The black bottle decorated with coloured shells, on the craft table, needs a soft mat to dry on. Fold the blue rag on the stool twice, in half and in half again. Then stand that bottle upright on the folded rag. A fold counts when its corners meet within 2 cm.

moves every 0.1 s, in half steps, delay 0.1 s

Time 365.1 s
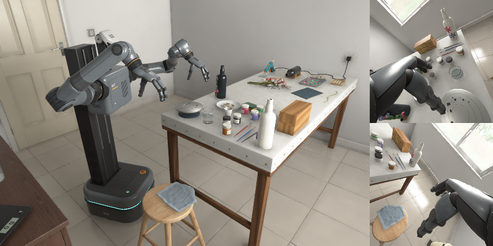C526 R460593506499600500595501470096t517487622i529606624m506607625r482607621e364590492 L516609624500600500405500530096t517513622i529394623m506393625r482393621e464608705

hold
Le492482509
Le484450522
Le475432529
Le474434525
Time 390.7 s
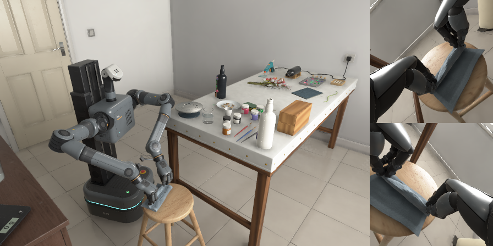C526 R446739499500600500594500467000t516537624i524551625m506550625r487548621e351643494 L461739531500600500435500576000t516462624i524448625m506447626r487453620e464649629

R483526505 L485526507
R494516500 L494514502
R498506501
hold
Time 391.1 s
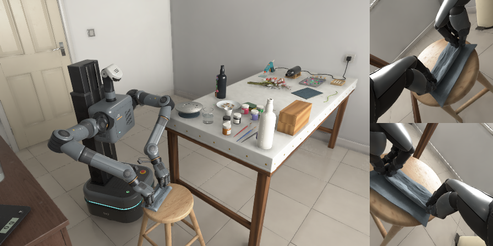C526 R443744500500600500594500467000t516537624i524551625m506550625r487548621e350643494 L458743532500600500435500576000t516462624i524448625m506447626r487453620e464652628

hold
R496500501 L501500504
R493500504 L499500504
R492500507 L500500506
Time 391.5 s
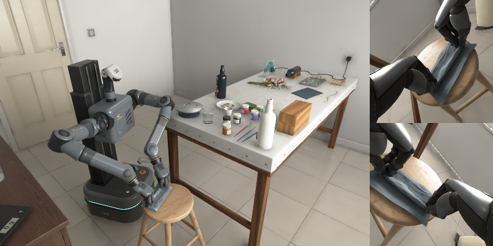C526 R442744501500600500594500467000t516537624i524551625m506550625r487548621e350642494 L458744532500600500435500576000t516461624i524448625m506447626r487453620e464652628

R492500507t506537481 L500500506t506464481m500513493
R491500505t504525489i499488495m500497497r499507501 L499500504t504476489i499513495m500504496r499493502
R493502504t501499498i501509500m500514500r498520502 L497502503t502502498i501492500m500489499r498482502
R495502504t500481500i502524500m500528502r497529501 L497502503t501521500i502477499m500475501r497471502
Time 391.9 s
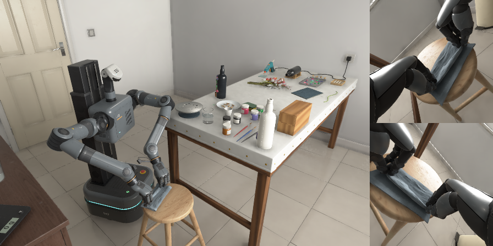C526 R440744502500600500594500467000t516537624i524551625m506551625r487551622e349641495 L457743533500600500435500576000t516461624i524447626m506446625r487449621e464652629

R495500504t501476500i502525499m500524500r498519499 L495502504t501526501i502477500m500478500r498480499
R495500504i502521499m500516499 L495502504t500523500i502481498m500485499r499490498
R495500504t500491499i501509499m500505498r500505498 L493500504t500509499i501491499r499495498
R489496505t500498500i500502500 L487498506t500501499i500497499
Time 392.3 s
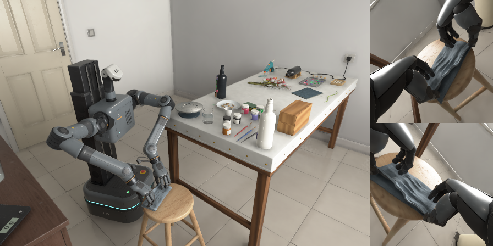C526 R439744502500600500594500467041t517518624i526575625m506576625r485573622e349639495 L456744533500600500435500576041t517482624i526425625m506424625r485427621e464652629

R481492508 L480492508t500499500e501486502
R476484512m500499500 L476482512
R474474512t500501500 L477470513t500500501
R481460508500508500500 L483444514i500501500
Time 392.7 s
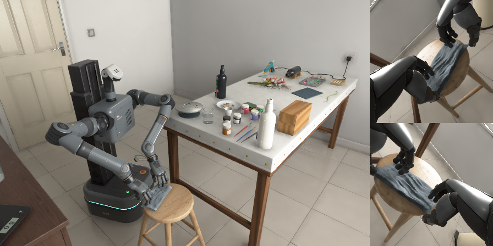C526 R435742504500600500594500467045t517516624i526577625m506578624r485577621e348635497 L452742535500600500435500576044t517484623i526422624m506423624r485423621e464650630

R490454503501516502500 L495422516500498500500e505444524
R499464498503526501500 L515412527500496500500e507432537
R505480494504534501500 L531410539502494499500e510434553
R508492491504536501500 L538406543502492499500e509436562
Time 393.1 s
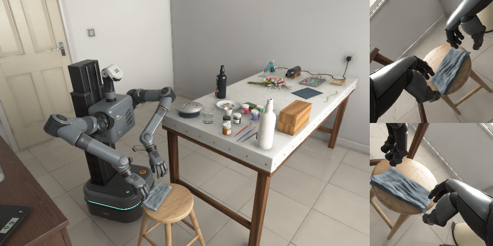C526 R433734505500600501590501456044t517516624i526577625m506577624r485577621e346626501 L451727539500600500434500575044t517484624i526423624m506423624r485423621e466640635

R508496493503536501500 L539406544500492500500e503436564
R508498493503538501500 L539408544500494500500e498438568
R508500493503538501500t500503500i500497500m500498500r500498500 L539408544502494499500t500503500i500497501m500497501r500497500
R508500491503536501500t500505500i500495500m500495500r500495500 L541408544502492499500t500504500i500495501m500496501r500495500
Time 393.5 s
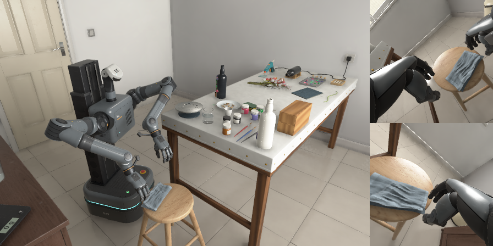C526 R434733503499600504575503433044t517516624i526577625m506577624r485577621e347630499 L460707549501600499430501571044t517484624i526423624m506423624r485423621e467626649

R508500491503536501500 L541408544500492500500i500496500m500496500
R506500494503536501500t500501500i500499500m500499500r500496500 L539408544500494500500e482456564
R506500494503536501500t500507499i500496500m500499500 L540408546501494497500
R508502491503536501500t500501500i500498500m500499500 L540408546501492497500
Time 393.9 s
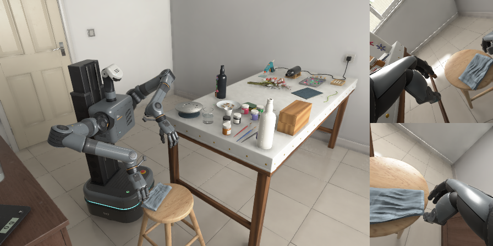C526 R436732501500600506551506414036t517520624i526573625m506573624r485572621e350637496 L469684560501600499426501567052t517487624i527419625m506419624r484418621e464617664

R508502493503536503500t500504500i500497500r500499500 L542410548500492500500
R508500493503536503500t501511498i499493499m500495499 L546414553500492500500
R506500494503538501500t500499500i500501500m500499500 L545420557500490500500e475480556
R506502494503538501500i500502500 L546424561499490498500e473482554
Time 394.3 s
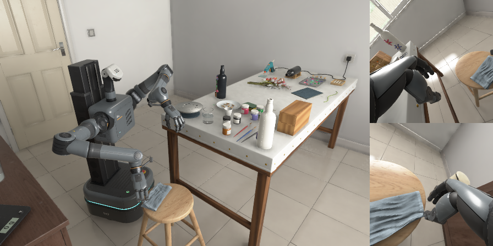C526 R438733499500600509525508404024t517528623i525567624m506570624r485571621e354646493 L479666571502600499422502562052t517487624i527419625m506419624r484418621e460611677

R506502494503536501500 L548428567501490497500
R508500493503536501500 L550434572501488497500
R508500491503536501500 L550438574499488498500
R508500491503536501500 L552444578499488498500
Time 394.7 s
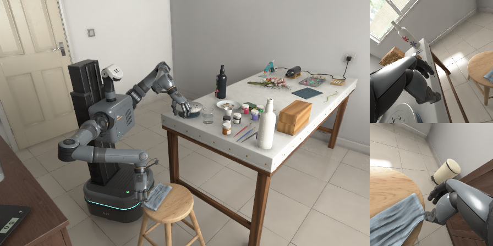C526 R440733498502599510498510401032t517523623i526571625m506570624r485571621e358654491 L489650586504600499417503556052t517487624i527419625m506419624r484418621e455609689

R506502494503534501500 L552450580500488500500e476504549
R505500496503528501500 L553456584500488500500e474506546
R505500496503520501500 L554460586499488498500e478512544
L555462588501486497500e479512540
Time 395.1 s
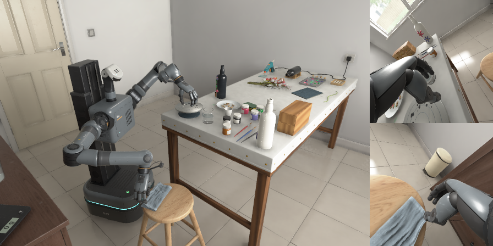C526 R441733496503599512475512404032t517523623i526571625m506571624r485571621e363660490 L501640603504600498412504548052t517487624i527419625m506419624r484418621e450611700

R502500499500504500500 L553464588501486497500
L549466583499488498500
L544470574499490498500
L533478553502492499500
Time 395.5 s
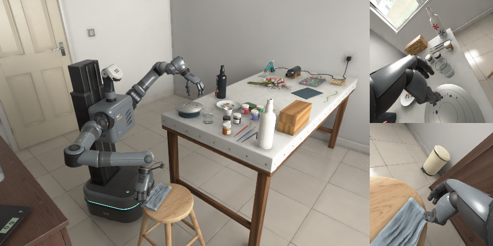C526 R441733496503599512471512405032t517523623i526571625m506571624r485571621e364661490 L512632622506600498408506539052t517487624i527419625m506419624r484418621e446614708

L520486531502494499500
L509494514
hold
hold
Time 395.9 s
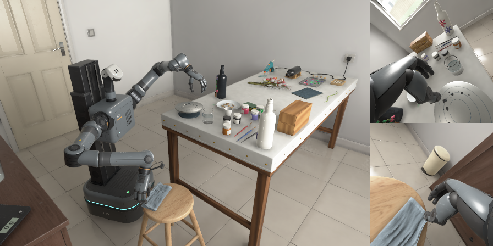C526 R441733496503599512472512405032t517523623i526571625m506571624r485571621e364661490 L516630628506600499407506536052t517487624i527419625m506419624r484418621e445615710

hold
R500502500
R498510501
R499522503
R501536504
R501548504
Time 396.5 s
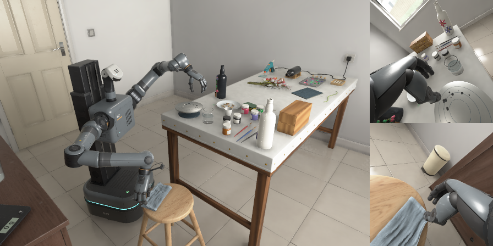C526 R441735496503599512472512405032t517523623i526571625m506571624r485571621e364662490 L516630628506600500407506536052t517487624i527419625m506419624r484418621e445615710

R499552504
R500552506
R501540504
R501528502
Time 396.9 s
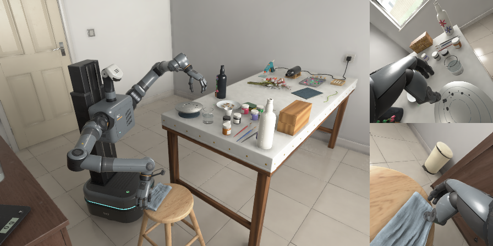C526 R441744497503599512471512405032t517523623i526571625m506571624r485571621e366668491 L516630628506600500407506536052t517487624i527419625m506419624r484418621e445615710

R501518502
R501514502i500502501
R501510502503500501500m500501501 L503502497500500500500
R499508503t500501500i500503501m500502501 L503500497
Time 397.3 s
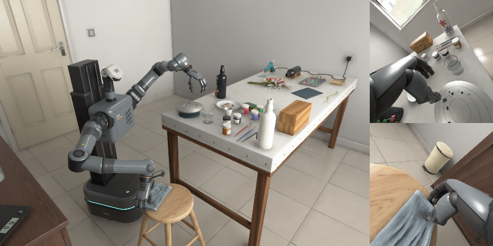C526 R441747497504599511471511405031t517522623i526569624m506570624r485571621e367669491 L515630629506600499407506536052t517487624i527419625m506419624r484418621e445615710

Ri500503501
hold
R501508502t501501501i500503502
hold
Rt500503501i500500501m500498501r500498500
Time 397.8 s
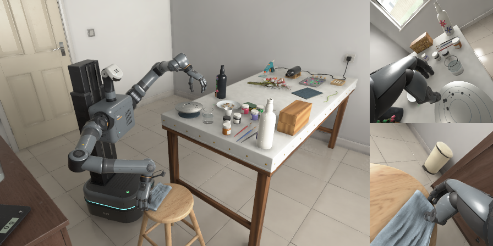C526 R441747498504599511471511405031t517523624i526570625m506571625r485571621e367669491 L515630628506600499407506536052t517487624i527419625m506419624r484418621e445615710

R501510504t500506500i499494500m500495500r500496500
R502508506t500507499i499493499m500494499r500496500
R502506508t500508499m500494499r500496500
R502506508i499493500m500494500r500496500
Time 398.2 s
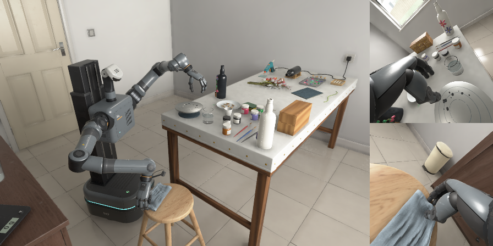C526 R442747498504599511471511405022t516527624i525565625m506567625r486568621e367669491 L516630628506600499407506536052t517487624i527419625m506419624r484418621e445615710

R502504508r500496500 L500500500
R502504508t501505500i500495500m500495500r500496500
R502506508i499493499m500494500r500496500
R502506508t501504500i499493499m500494500r500496500
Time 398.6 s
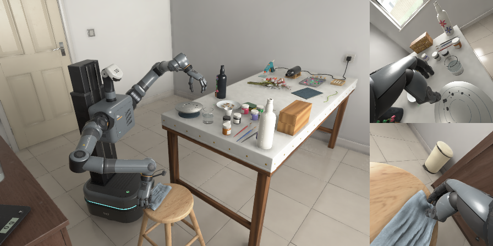C526 R442747500504599511471512405012t516532624i525560625m506561625r486563621e368669491 L516630628506600499407506536052t517487624i527419625m506419624r484418621e445615711

R502504508t500504500i499494500m500494500r500496500
R502504508t500504500i499494499m500494499r500496500
Rt500504500i499493499m500494499r500496500
Rt500505500i499492499m500493499r500496500
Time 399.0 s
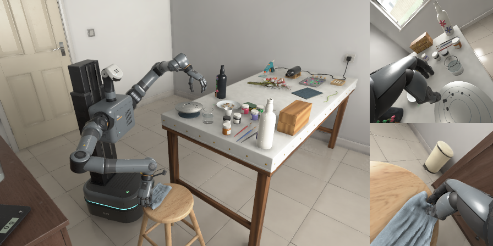C526 R443747501504599512471512405003t516536624i524555625m506555625r486558621e368670491 L516630628506600499407506536052t517487624i527419625m506419624r484418621e445615710

R499506503t501500500i500498499r500496500
Ri500498499m500493499r500495500
R499508503t502517495i499489496m500494497r501492500
Rt504531488i499483493m500491495
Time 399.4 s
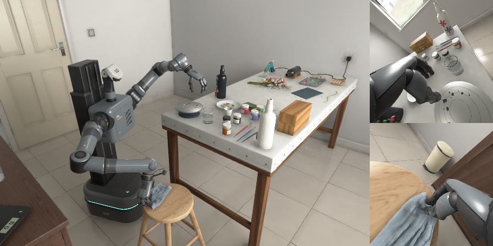C526 R443747501504599512471512405002t516533625i524551625m506552626r487553621e368670491 L516630628506600499407506536052t517487624i527419625m506419624r484418621e445615711

Rt506541480i498477489m500489493
Rt506541480m500488493
hold
R500500500
R501490504497500503500
